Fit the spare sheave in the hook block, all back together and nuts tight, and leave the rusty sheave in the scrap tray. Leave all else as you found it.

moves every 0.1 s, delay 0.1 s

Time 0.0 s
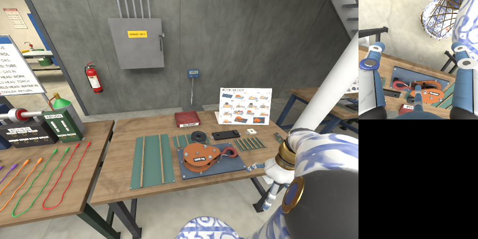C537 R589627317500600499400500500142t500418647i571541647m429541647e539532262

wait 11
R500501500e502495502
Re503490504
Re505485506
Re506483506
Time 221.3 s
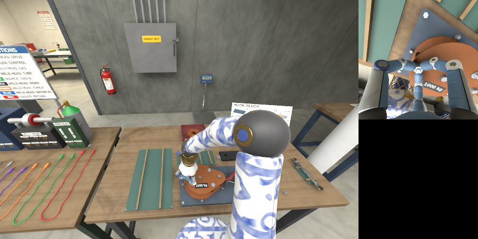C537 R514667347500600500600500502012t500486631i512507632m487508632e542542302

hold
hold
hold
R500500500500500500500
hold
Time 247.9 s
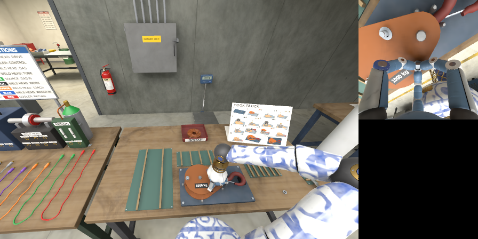C537 R546665338500600500537500407012t500485632i512506632m488506631e600565290

R500501500500544500500e487486499
R500501500500554500500
R500501500500559500500t500506497m507496496
R500501500500560500500
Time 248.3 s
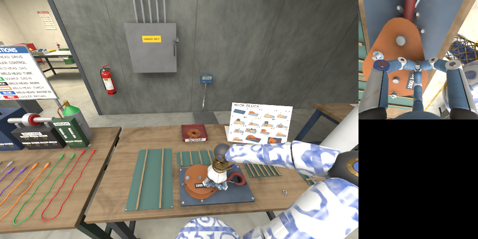C537 R546665338500600500470500405012t500485632i512506632m488506631e595559290

R500501500500560500500
R500501500500561500500
R500501500500560500500e473483499
R500501500500560500500
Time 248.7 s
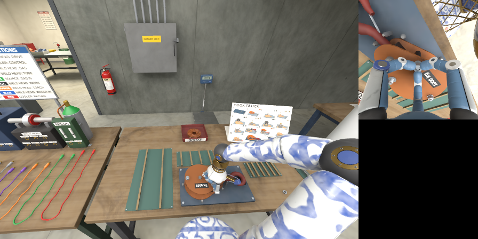C537 R546665338500600500407500464012t500485632i512506632m487506631e583549289

R500501500500560500500
R500501500500560500500
R500501500500560500500e477490501
R500501500500560500500
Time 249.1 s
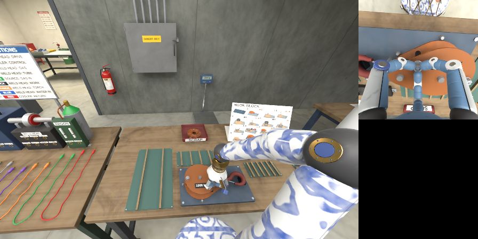C537 R546665338500600500413500549012t500486632i512506632m487506631e570542289

R500501499500561500500
R500501499500560500500
R500501499500560501500i493494495
R500501499500560501500
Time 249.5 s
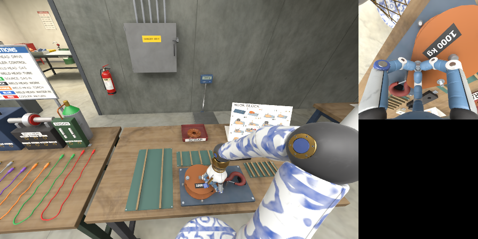C537 R546665338500600500484500599012t500486632i512506632m487507631e561539289

R500501499500560500500e488497501
R499501499500560500500
R499501499500561500500
R499501499500560500500
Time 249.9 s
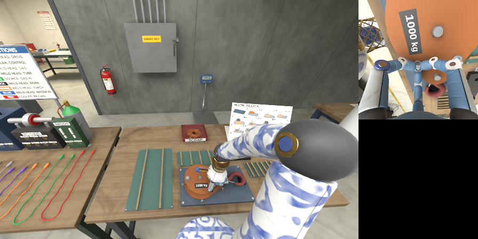C537 R546665338500600500567500574012t500486632i512506632m487507631e555538289

R499501499500560500500
R499501499500560500500
R499501499500560500500
R499501499500556500500
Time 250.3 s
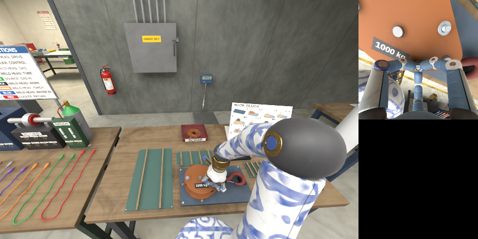C537 R547665338500600500600500495012t500486632i512506632m488507631e550537289

R499501499500535500500
R499501499500513500500
hold
Ri491495494
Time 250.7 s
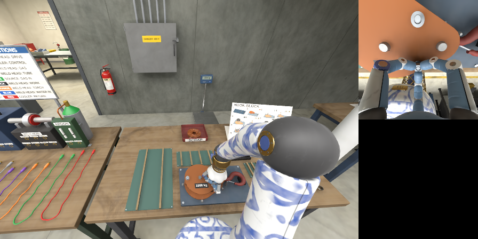C537 R547665338500600500589500454012t500486632i513506632m488507631e547537289

R500500500500500500500
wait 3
R500500500
hold
hold
